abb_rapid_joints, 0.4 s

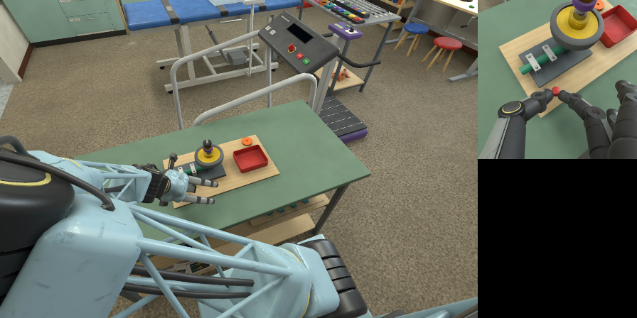R joints -85 39 -53 134 -7 13 172, 530 200 898, 43 -33 -84, -58 -82 2, 7, tips 0 -20 176, 30 110 168, 0 11 178, -30 110 168. Torso joints 482. Base. Head -20 50. Camera 12 177 1629, 60 -22 -77, -34 -94 0
MoveAbsJ [-84.8,39.3,-53.1,134.0,-6.8,12.5,172.3], vmax, fine, tool0;
g_MoveTo 6.9;
Set_thumb [0.0,-19.5,176.5];
Set_index [30.3,109.9,167.8];
Set_middle [0.0,10.7,178.2];
Set_ring [-30.3,109.9,168.1];
Set_torso [482.3];
Set_base [0.0,0.0,0.0];
Set_head [-20.0,50.1];

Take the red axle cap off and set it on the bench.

MoveAbsJ [-86.6,49.5,-52.4,132.6,5.4,10.0,170.2], vmax, fine, tool0;
g_MoveTo 0.0;
Set_thumb [0.0,-12.6,174.6];
Set_index [30.3,101.0,172.6];
Set_middle [0.0,0.4,174.1];
Set_ring [-30.3,103.8,171.2];
Set_base [0.1,0.0,0.0];
Set_head [-19.9,50.1];
